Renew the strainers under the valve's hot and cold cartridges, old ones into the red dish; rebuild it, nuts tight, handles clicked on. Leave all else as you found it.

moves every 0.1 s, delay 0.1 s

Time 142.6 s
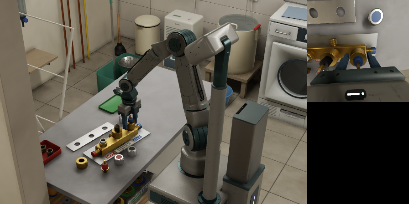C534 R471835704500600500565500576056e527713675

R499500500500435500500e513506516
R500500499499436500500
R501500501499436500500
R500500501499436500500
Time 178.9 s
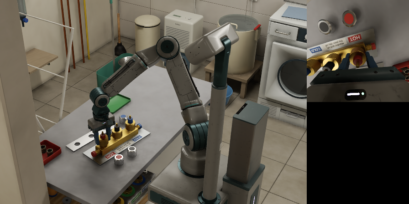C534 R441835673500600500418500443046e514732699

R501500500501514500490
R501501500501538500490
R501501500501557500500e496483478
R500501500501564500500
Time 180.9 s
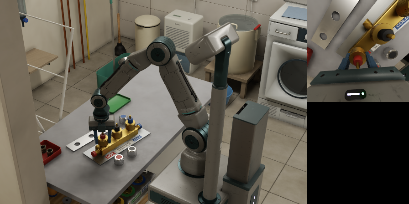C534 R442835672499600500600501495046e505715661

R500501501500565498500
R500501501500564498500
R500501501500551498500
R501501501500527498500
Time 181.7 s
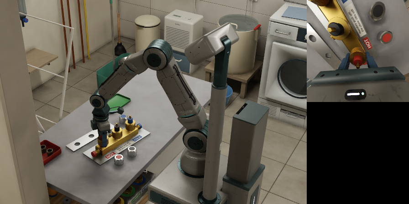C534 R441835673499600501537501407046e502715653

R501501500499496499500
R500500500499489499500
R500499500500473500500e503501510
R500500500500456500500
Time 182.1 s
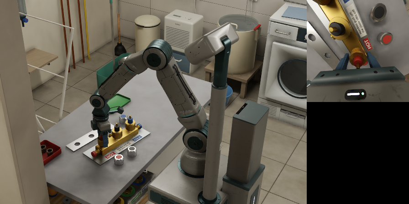C534 R442835673500600500542500409056e502715653

R500500501500444500500
R500500500499438500500
R500500500499436500500
R501500500499436500500
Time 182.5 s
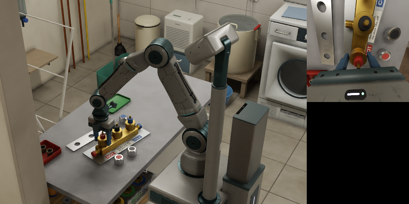C534 R441835673500600500591500459056e504715659

R500500500500436501500e505502518
R500500500500435501500
R500500501499435500500
R500500500499435499500
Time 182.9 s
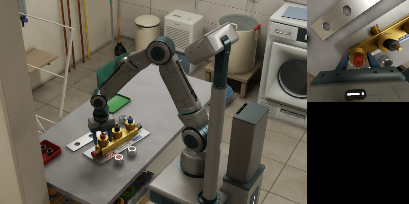C534 R441835673500600500589500546056e506716665

R500500500500436500500
R501500500500436500500
R501500500500436500500e506508522
R500500501499435500500
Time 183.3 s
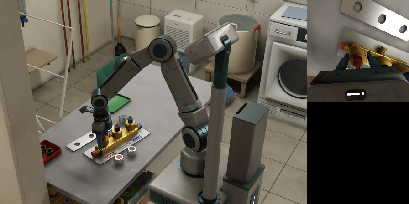C534 R442835673500600500520500598056e507718672

R500500501499435500500
R500500501499436500500
R499500500500436500500
R500500500500436500500e505514527
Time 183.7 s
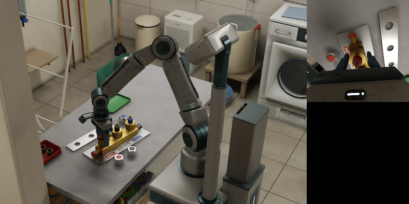C534 R441835673500600500435500576056e510721681

R500500500500435500500
R500500500499435500500
R500500500499436500500
R500500500499440500500
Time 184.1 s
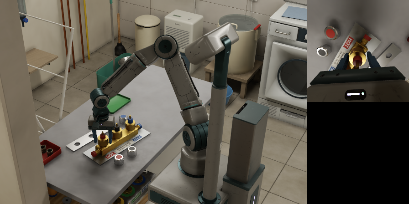C534 R441835673500600500400500508056e512728692

R501500500500460500500
hold
R500500499
hold
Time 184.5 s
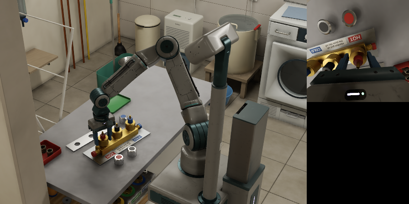C534 R442835673500600500418500443056e513732698

hold
R500500500500500500460
R500500500500500500460
R500500501500500500460
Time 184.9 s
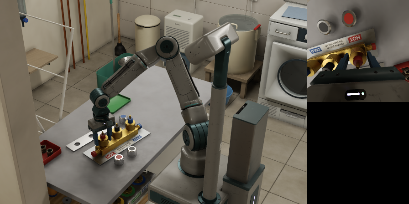C534 R441835673500600500418500443056e513732698

R500500500500500500490
R500500500500513500490e499498497
R500500500500537500490
R500500500500557500500
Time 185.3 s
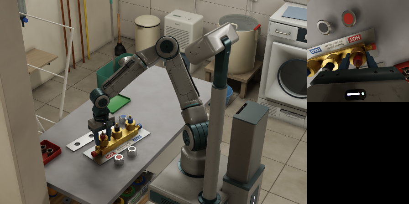C534 R441835673500600500415500448046e513732698

R500501500501564500500
R500501500501565500500e495484474
R500501500501564500500
R499501500501564500500
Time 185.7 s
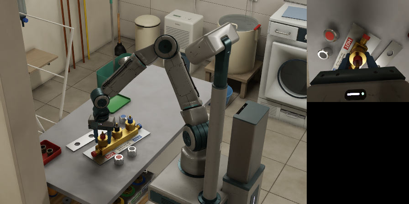C534 R442835673500600500404500528046e512725688

R499501500501565499500
R499501500501565499500
R499501500501565499500
R499501500501564500500e494493480
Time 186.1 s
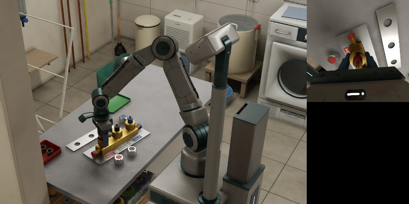C534 R442836673500600500452500588046e509720678

R498501500501564500500
R498501500501564499500
R498501501501565499500
R498501501501565499500
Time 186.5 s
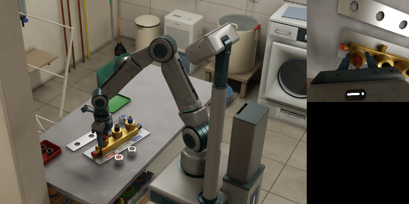C534 R442836672500600500548501588046e507717670

R499501501501565499500
R499501501501564499500
R499501501501564499500
R499501501500565499500e494499487
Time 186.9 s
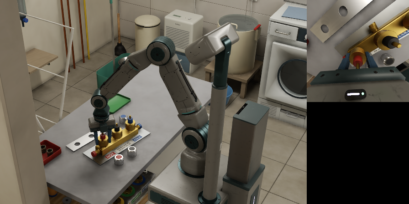C534 R442836672499600500599501517046e505716662

R499501501500565499500
R500501501500564498500
R500501501500564498500
R500501500500551498500
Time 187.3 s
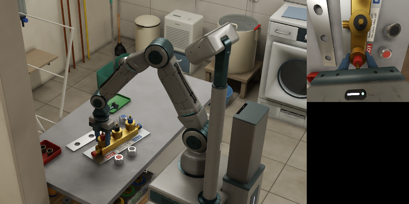C534 R441836673499600500575501434046e503715656

R500500500500528499500
hold
R500500500499501499500
hold
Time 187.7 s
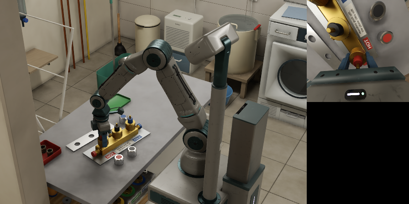C534 R441836673499600501536501407046e502715653

hold
R500500500499496499510
R500500500499489499500
R501500500499472499500
R501501500500456499500e504501514
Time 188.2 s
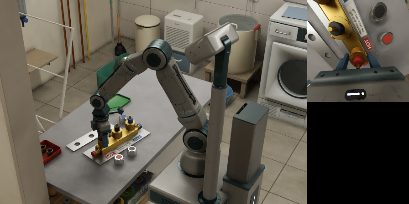C534 R441836673499600500542501409056e502715653

R501500500500444500500
R500500501499438500500
R500500500499436500500
R500500500499435500500
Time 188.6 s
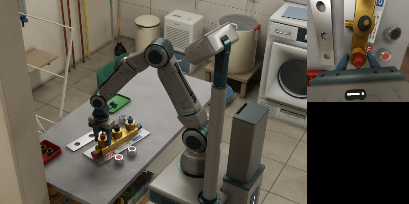C534 R442836673500600500591500459056e503715659

R501500500500435500500
R500500501500435500500
R500500500500436500500e505504519
R500500500499436500500
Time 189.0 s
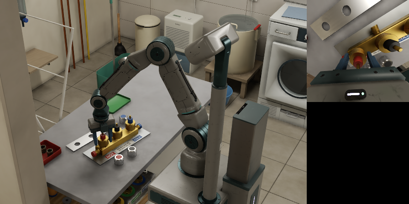C534 R442836673500600500589500546056e505716665

R501500500499436500500
R500500500499435500500
R500500500500435500500
R500500501500436500500e506509523
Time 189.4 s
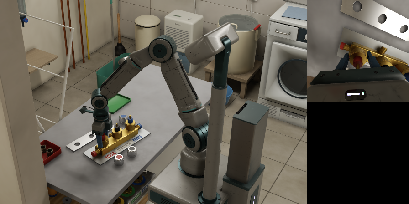C534 R441836673500600500520500598056e507718673

R500500501499436500500
R500500501499436500500
R500500500499435500500
R501500499500435500500
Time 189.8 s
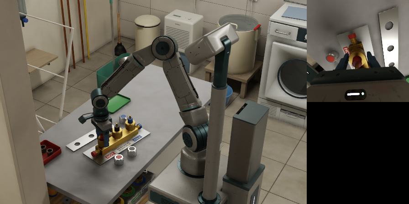C534 R441836673500600500436500577056e510722682

R500500500500436500500e505516527
R500501501500436500500
R500501501499436500500
R500500500499439500500
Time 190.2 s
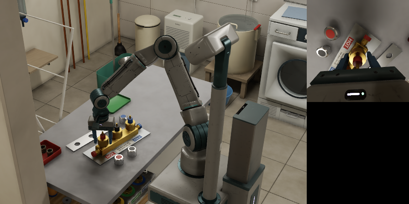C534 R441836673500600500400500497056e512728692

R500499500500460500500
R500500500
hold
R500500499500500500500
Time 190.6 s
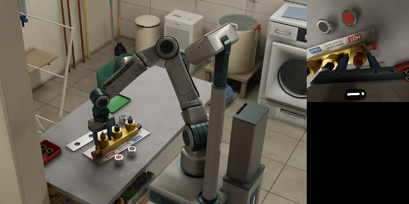C534 R441836673500600500418500443056e513733699

R500500500
hold
R500500500500500500460
R500500500500500500460
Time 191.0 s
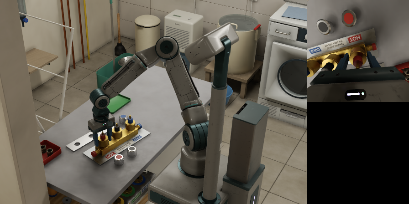C534 R441836673500600500418500443056e513733699

R500500500500500500460
R500500500500500500490
R500500500500512500490
R500500500500534500490e498491489
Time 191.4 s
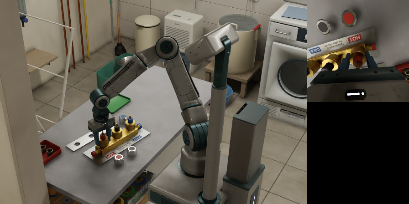C534 R441836673500600500417500444046e513733699

R500500500500551500500
R500500500500557500500
R500500500501558500500
R500500500501558500500
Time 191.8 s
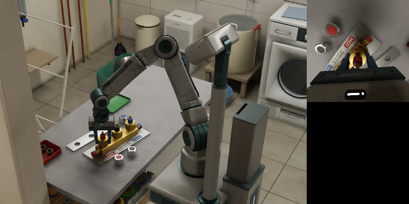C534 R442836673500600500400500508046e512728692

R499500500501558500500e495488478
R499500500501558500500
R499500500501558500500
R499500500501558500500
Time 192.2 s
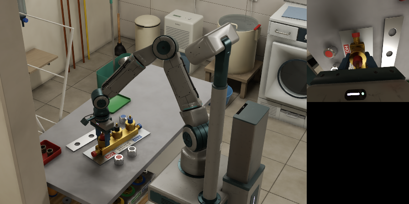C534 R442836673500600499437500578046e510722683

R499500500501558499500
R499500500501558499500
R498500500501558499500
R498500501501558499500e494496484
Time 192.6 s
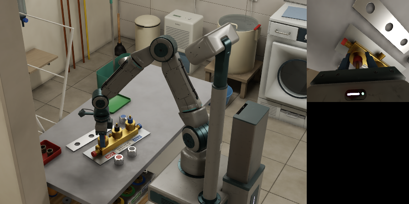C534 R442836673500600499503501600046e508719674

R498500501501558499500
R498500501501558499500
R498500501501558499500
R499500501501557499500
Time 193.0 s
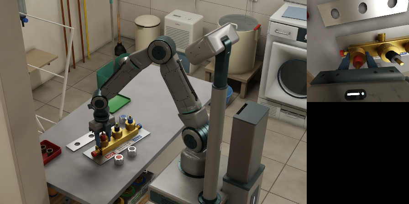C534 R442836672499600500581501559046e506717667

R499500501500555499500
R499500501500551499500
R499500501500546499500
R499500501500541499500
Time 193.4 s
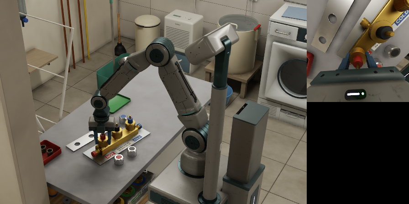C534 R442836672499600500599501489046e504716661

R500500501500537498500
R500500501500534498500
R500500501500527499500e497500498
R500500500500517499500
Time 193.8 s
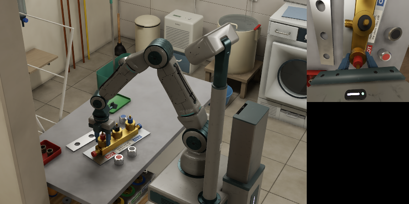C534 R442836673499600500584501445047e503715657

hold
hold
R500500501499503500530
hold
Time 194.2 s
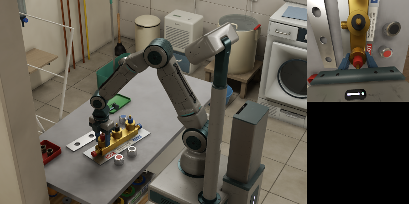C534 R441836673500600500579501439046e503715657

hold
R500500500500501499500
R500498499
R500489500
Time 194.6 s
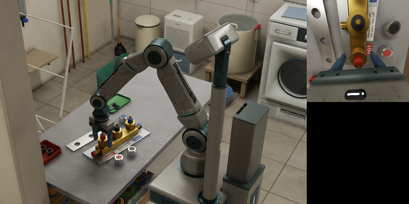C534 R441836673500600500578500437076e503715657

R501476500
R501462500
R500456500
R497459505
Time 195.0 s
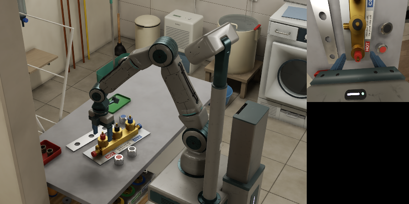C534 R442825673500600500578500437076e507713655

R493468511500501500500
R486484523500502500500
R480500533500502500500
R477517539500502499500
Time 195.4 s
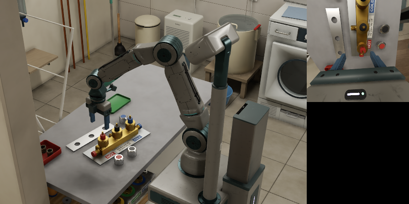C534 R438815679500600500576500436076e512711654

R476527539500502500500
R478534535500503500500
R481539531500503500500
R485543525500503500500
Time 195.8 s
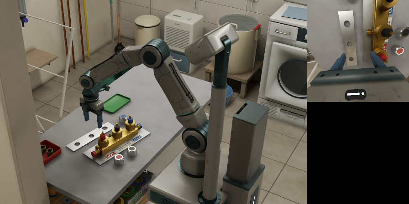C534 R429826694501600500574499433076e499719663

R489544519500502501500
R493538511500502501500e483520515
R497528505e489514511
R499515501
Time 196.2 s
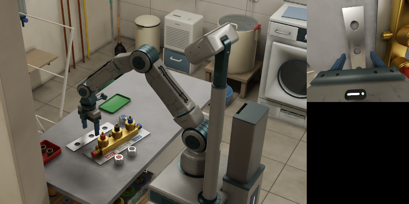C534 R425842701500600499572499431076e489729671

hold
R500500500
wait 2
R500506500
R500511500
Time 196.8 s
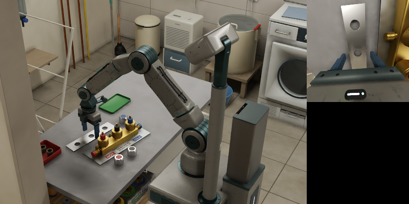C534 R425845701500600499572500431076e488731673

R500513500
R500509500
R500505500
R500502500
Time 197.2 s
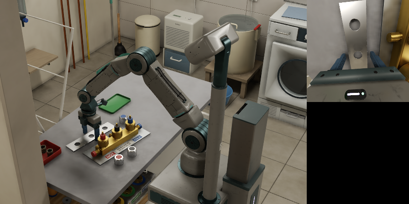C534 R425849701500600499572500431076e486732674

hold
hold
R500500500501500500460
R500500500501500500460
R500500500500500500460
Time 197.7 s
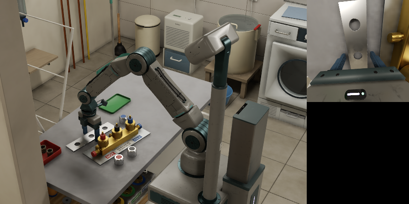C534 R425850701500600500572500431067e486733673

R500500500500500500490
R500494500500500500490
R500484500500500500490
R502469499
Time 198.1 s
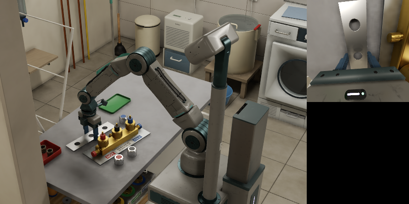C534 R425848701500600500572500431057e486732673

R505455498
R512449495
R519450492
R529456489
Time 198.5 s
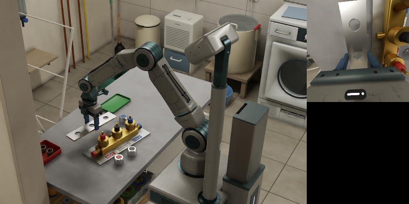C534 R428831700500600500572500431057e493725669

R538462485
R546472482
R550482481
R546494483
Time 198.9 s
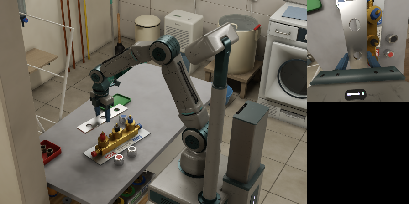C534 R443817693500600500572501431057e509713660

R536504486
R522508491
R510505496
hold
